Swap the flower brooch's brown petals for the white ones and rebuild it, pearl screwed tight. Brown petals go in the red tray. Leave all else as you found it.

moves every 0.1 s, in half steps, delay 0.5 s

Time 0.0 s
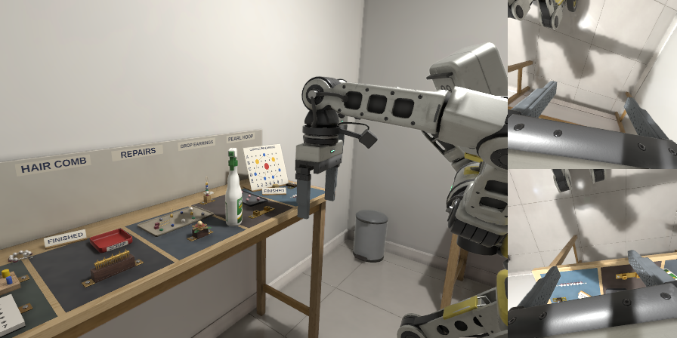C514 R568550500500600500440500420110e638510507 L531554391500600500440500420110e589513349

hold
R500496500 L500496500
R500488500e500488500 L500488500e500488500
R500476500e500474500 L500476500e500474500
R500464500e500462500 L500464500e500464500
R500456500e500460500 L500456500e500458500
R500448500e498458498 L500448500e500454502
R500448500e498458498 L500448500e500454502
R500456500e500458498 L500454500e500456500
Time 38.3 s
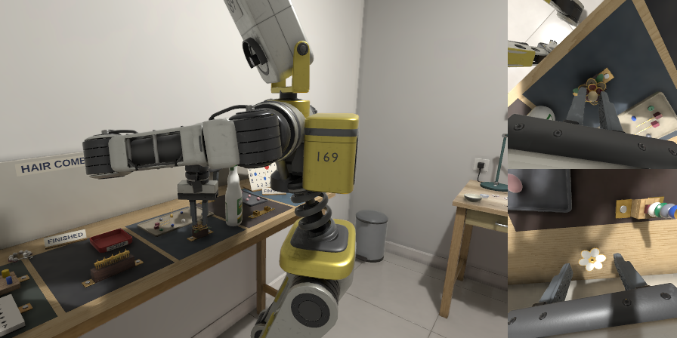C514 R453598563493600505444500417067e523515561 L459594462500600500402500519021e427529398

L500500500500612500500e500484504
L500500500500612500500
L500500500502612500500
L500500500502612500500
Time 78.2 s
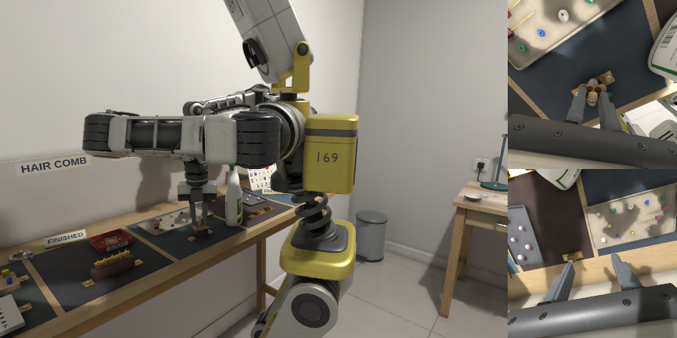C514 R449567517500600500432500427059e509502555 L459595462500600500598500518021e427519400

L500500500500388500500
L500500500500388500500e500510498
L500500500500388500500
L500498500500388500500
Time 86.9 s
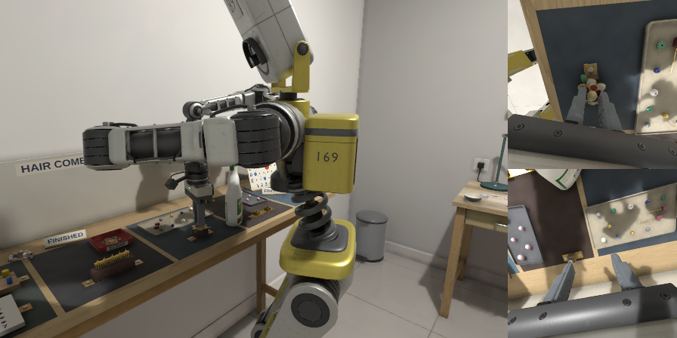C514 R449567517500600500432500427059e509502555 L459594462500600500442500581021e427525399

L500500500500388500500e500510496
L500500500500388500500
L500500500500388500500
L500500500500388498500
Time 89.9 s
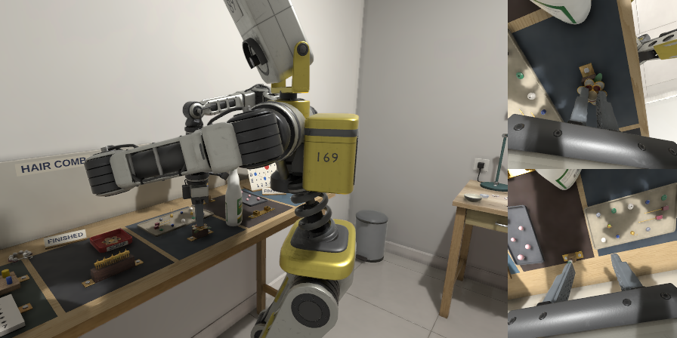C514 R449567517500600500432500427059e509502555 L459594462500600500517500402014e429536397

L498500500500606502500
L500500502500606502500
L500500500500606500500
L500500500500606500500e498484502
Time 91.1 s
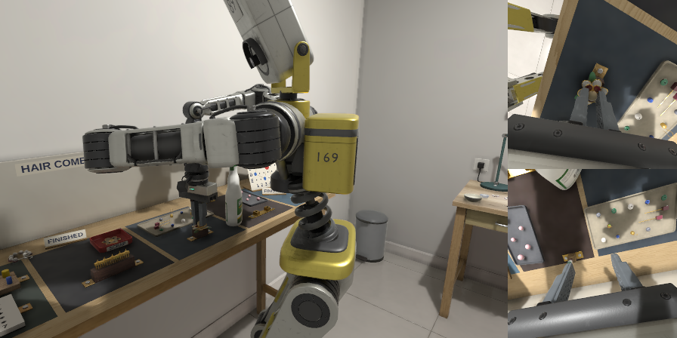C514 R449567517500600500432500427059e509502555 L459594462501600500420500560014e427526398

L500500500500606500500e500482504
L500500500500606502500
L500500500500606502500
L500500500500608500500
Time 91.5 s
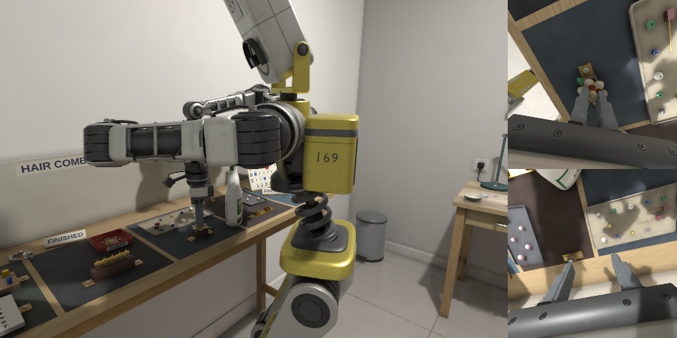C514 R449567517500600500432500427059e509502555 L459594462500600500487500599014e427524399

L498500500500608500500
L498500500500606500500e500488502
L500500500500606500500
L500500500500598500500
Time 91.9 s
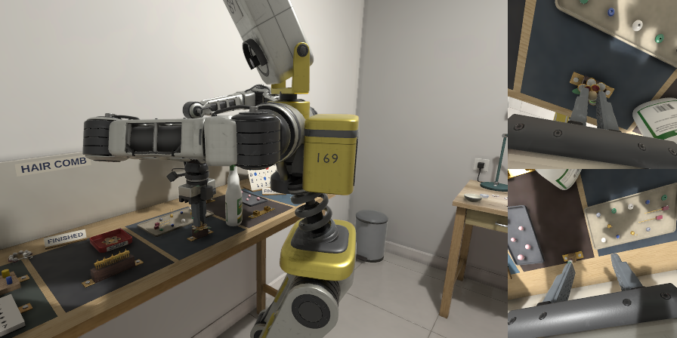C514 R449567517500600500432500427059e509502555 L459594462500600500561500579014e427521400

L500500500500562500500
L500500500500524500500
hold
hold
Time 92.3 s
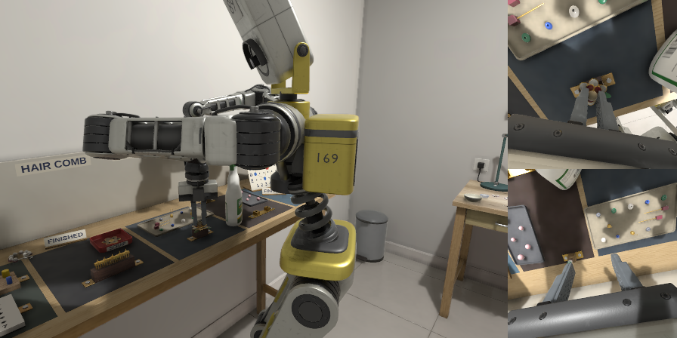C514 R449567517500600500432500427059e509502555 L459594462500600500599500511014e427519400

L500500500500498500510
L500500500500498500507
hold
hold
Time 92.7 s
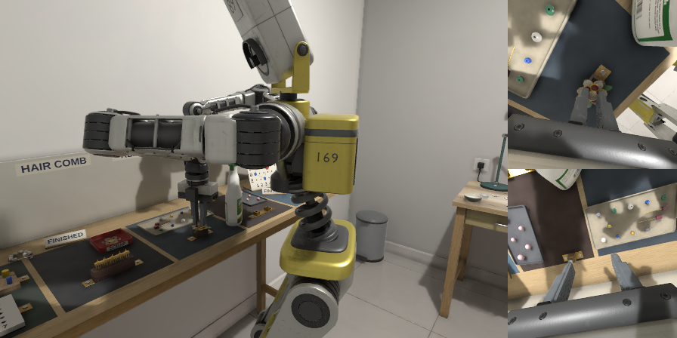C514 R449567517500600500432500427059e509502555 L459595462500600500593500464014e427519401

L500500500500494500500
L500500500500454500500
L500500500500412500500e500502500
L500500500500392500500
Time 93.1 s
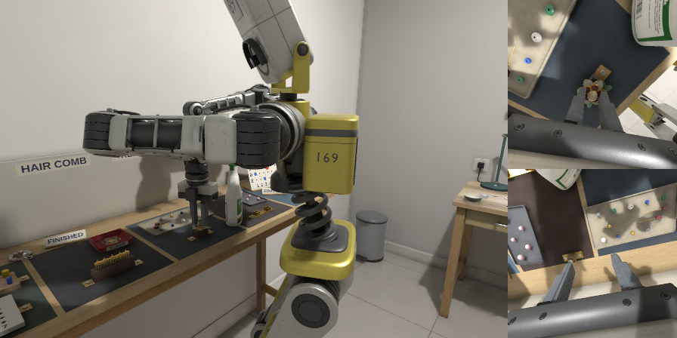C514 R449567517500600500432500427059e509502555 L459595462500600500594500465021e427519401

L500500500500388500500
L500500500500388500500
L500500500500388500500
L500500500500388500500e500508498
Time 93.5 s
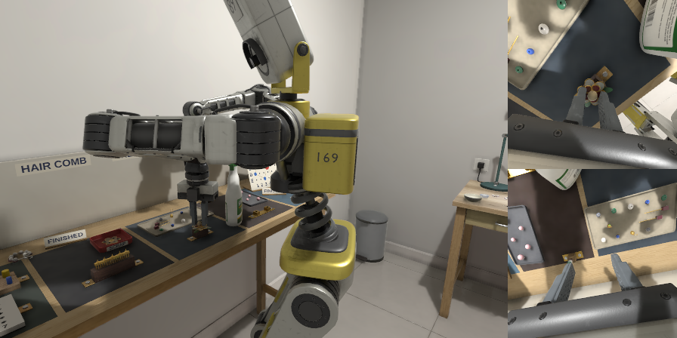C514 R449567517500600500432500427059e509502555 L459595462500600500599500487021e427519401

L500500500500388500500
L500500500500388500500e498506496
L500502500500388500500
L500500500500388500500
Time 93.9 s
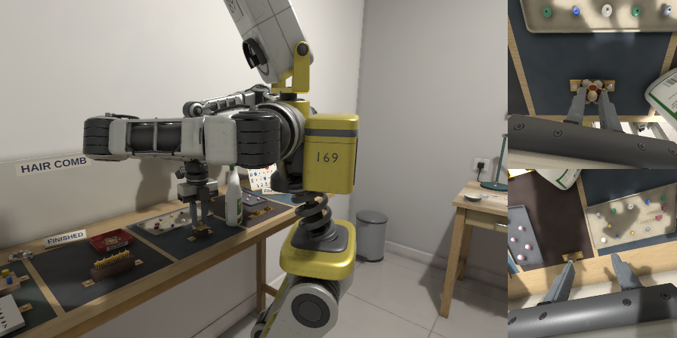C514 R449567517500600500432500427059e509502555 L459594462500600500569500572021e427522400

L500498500500388498500
L500500500500388498500e500510496
L500502500498388500500
L500500500498388500500
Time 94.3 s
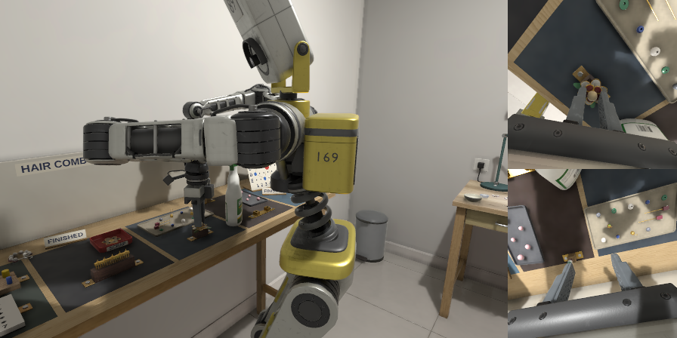C514 R449567517500600500432500427059e509502555 L459595462500600500493500600021e427523399

L500500500500388500500e500514496
L498500500500388500500
L500500500500388500500e500512496
L500500500500386498500
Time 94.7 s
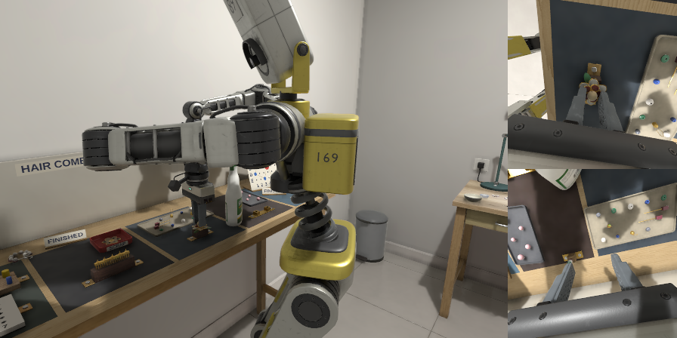C514 R449567517500600500432500427059e509502555 L459594462500600501428500569021e427525398

L500500500500388500500
L500500500500388500500e502514498
L502500502500388500500
L500500500500388498500
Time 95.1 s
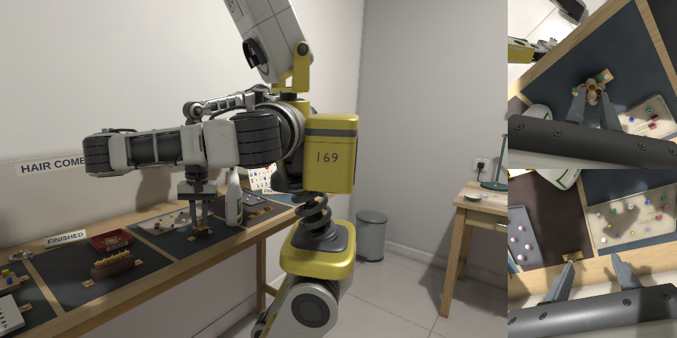C514 R449567517500600500432500427059e509502555 L459595462500600500400500493021e427528398

L500502500500388498500e502516496
L500500500500388500500
L500500500500388500500
L500500500500388500500
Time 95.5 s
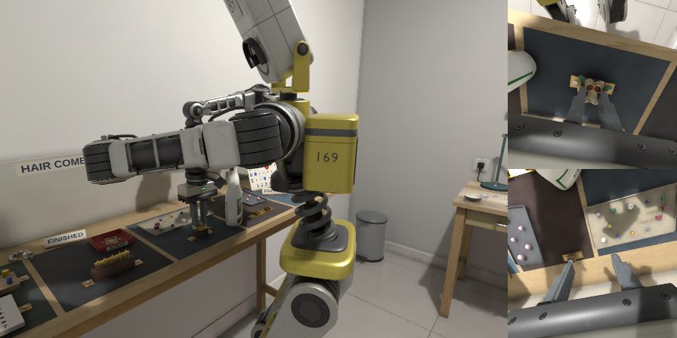C514 R449567517500600500432500427059e509502555 L459594462500600500439500421021e428532397

L500500500500394500500e504516498
L500500500500422500500
L500500500500454498500
L500500500500480500500
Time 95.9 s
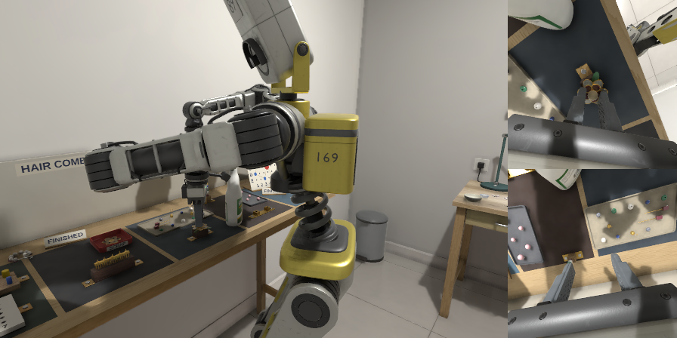C514 R449567517500600500432500427059e509502555 L459594462500600501527501404021e429537396

L500500500
L500500500500500500500
L500500500500500500479
hold
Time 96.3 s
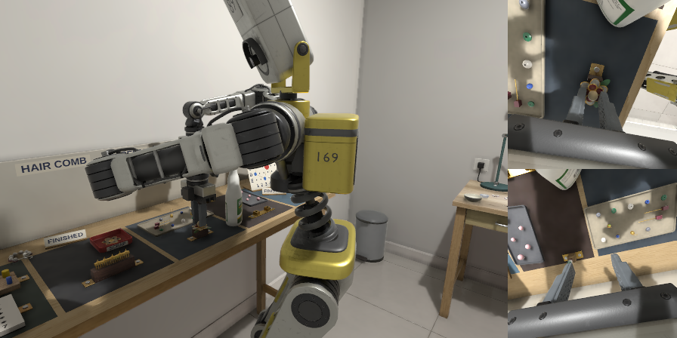C514 R449567517500600500432500427059e509502555 L459595462500600501574500433021e429539396

hold
hold
hold
hold
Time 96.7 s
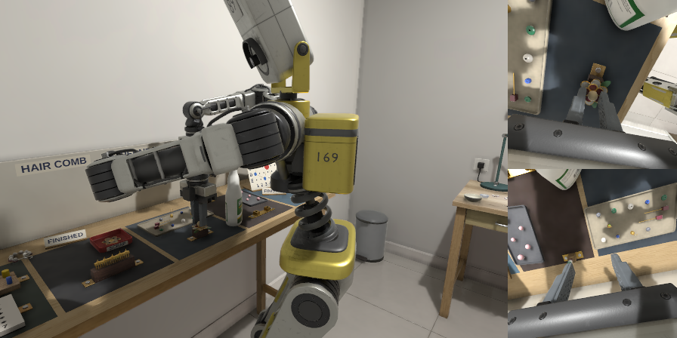C514 R449567517500600500432500427059e509502555 L459595462500600501578500437018e429540396

L500500500500544500500
L500500500500590500500
L500500500500606500500e494474503
L500500500500606500500
L500500500500606500500
L500500500500608502500
L500500500500608502500
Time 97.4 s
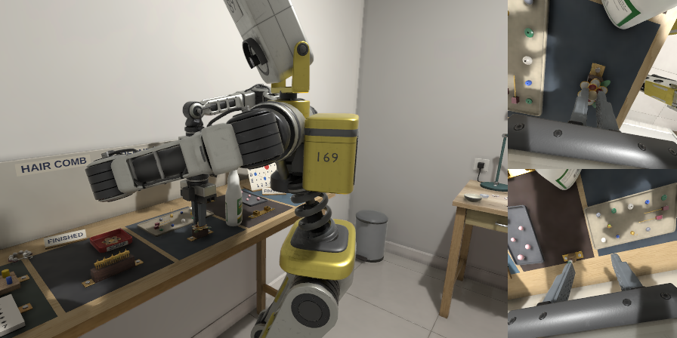C514 R449567517500600500432500427059e509502555 L459595462500600501570500428014e429539396

L500500500500608502500
L500500500500608500500e497478506
L498500500500608500500
L498500500500608502500
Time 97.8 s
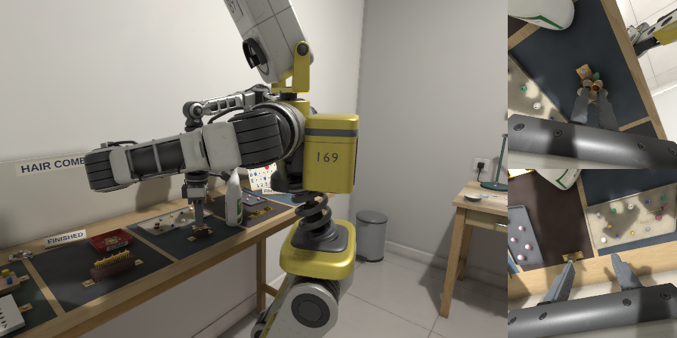C514 R449567517500600500432500427059e509502555 L459595462501600501498501400014e428535397

L498500500500608502500
L500500498500610502500
L498500498500610500500e498482502
L498500498500610500500
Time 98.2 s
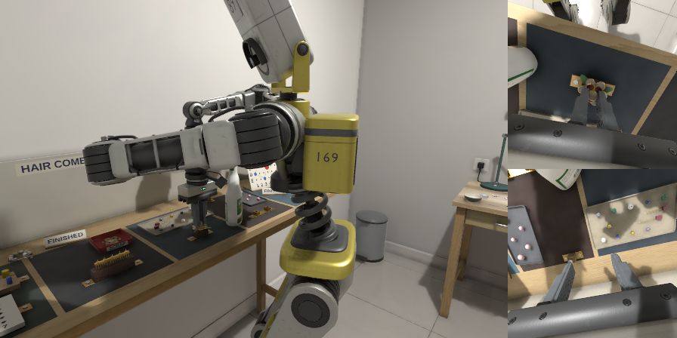C514 R449567517500600500432500427059e509502555 L459595462501600501428501431014e428531397

L498500500500608502500
L498500500502608502500
L500500502502608500500e500482504
L500500502500610500500
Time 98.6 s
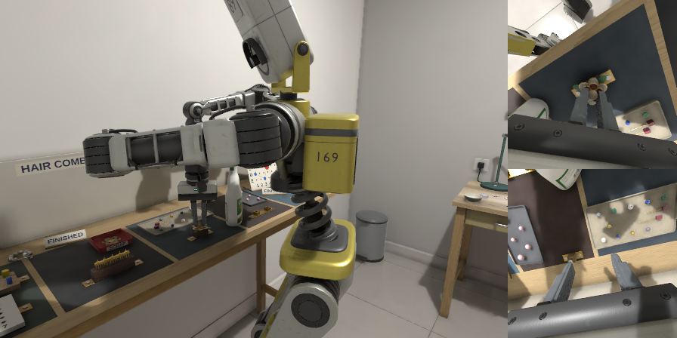C514 R449567517500600500432500427059e509502555 L459595462500600501400500503014e427528398

L500500500500610502500
L500500500502608500500
L500502500502608500500
L500502500500610500500
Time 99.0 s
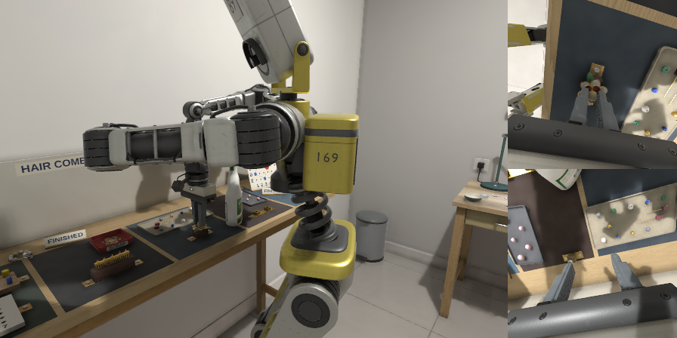C514 R449567517500600500432500427059e509502555 L459595462500600500432500574014e427526399

L500500500500610502500e501488506
L500500500500608500500
L502502500500610500500
L500502498500610500500
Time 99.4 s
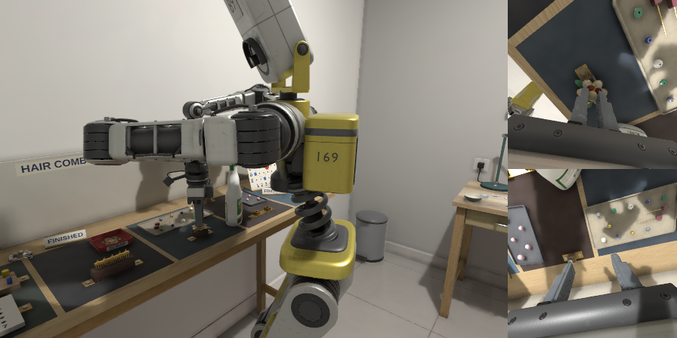C514 R449567517500600500432500427059e509502555 L459595462500600500505500600014e427523399

L500500498500610500500e500486504
L498500500500608500500
L498500500502602502500
L498500500502564500500
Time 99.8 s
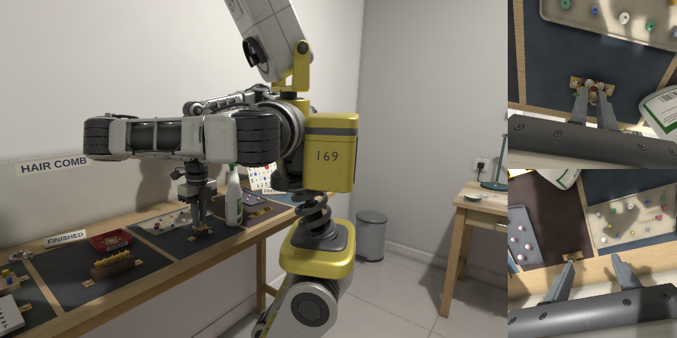C514 R449567517500600500432500427059e509501555 L459595462500600500575499566015e427521400

L498500500500524500500
hold
hold
L500500500500502502512
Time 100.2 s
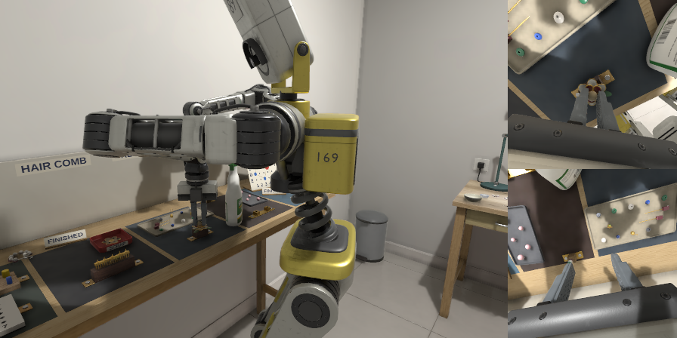C514 R449567517500600500432500427059e509502555 L459595462501600500600499493015e427519401

hold
hold
hold
L500500500
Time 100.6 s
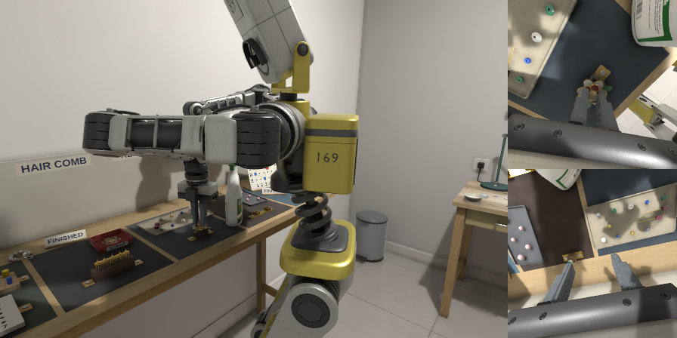C514 R449567517500600500432500427059e509502555 L459595462501600500594499465014e427519400

hold
hold
L500492500500494500500
L500484500500488500500
L498472496500482498500
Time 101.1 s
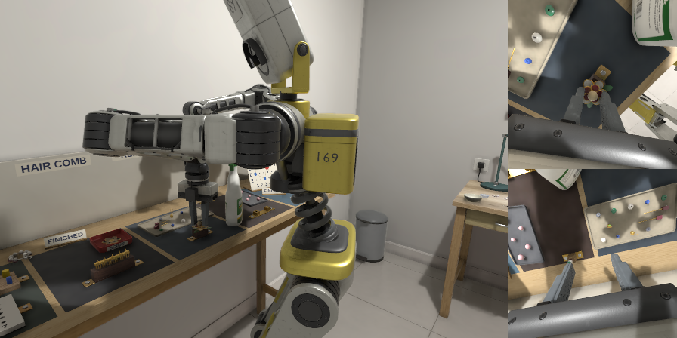C514 R449567517500600500432500427059e509502555 L459595462500600500593500464026e427518401

L495462491500476498540
L490456479500472500540
L484452466500470500523
L482456462500472500500e497466455
L484464466500476500500
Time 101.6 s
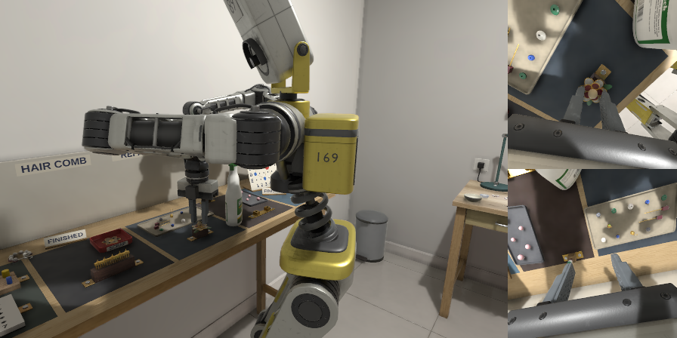C514 R449567517500600500432500427059e509502555 L459592462500600500595500470026e427518401

L489474475498484500500
L492484483498490500500
L495492493
L500498498500498500500
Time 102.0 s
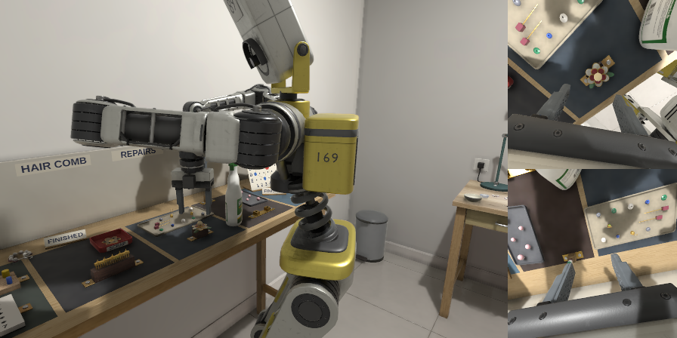C514 R449567517500600500432500427059e509502555 L456582457500600501600500491070e426513394

L500500500
hold
hold
hold
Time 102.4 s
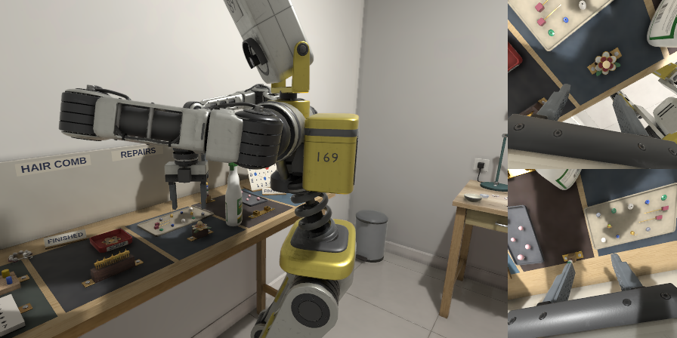C514 R449567517500600500432500427059e509502555 L454577452500600500600500502070e426508387

hold
hold
hold
hold
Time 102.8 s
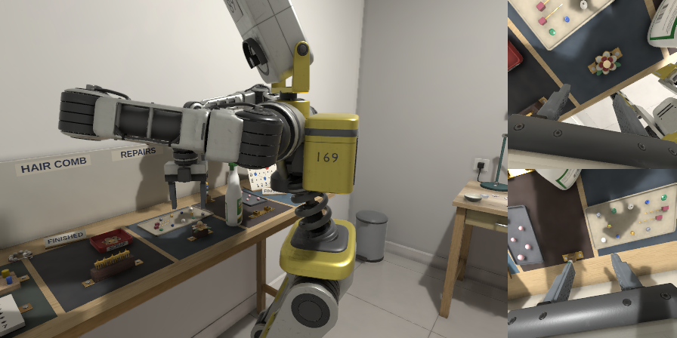C514 R449567517500600500432500427059e509502555 L454577452500600500600500502070e426508386

hold
hold
hold
hold
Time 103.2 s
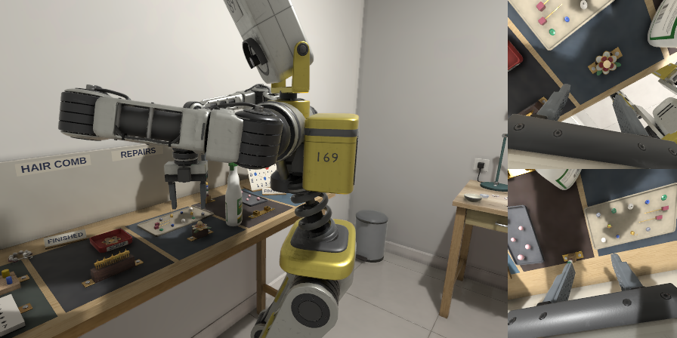C514 R449567517500600500432500427059e509502555 L454577452500600500600500502070e426508386

done
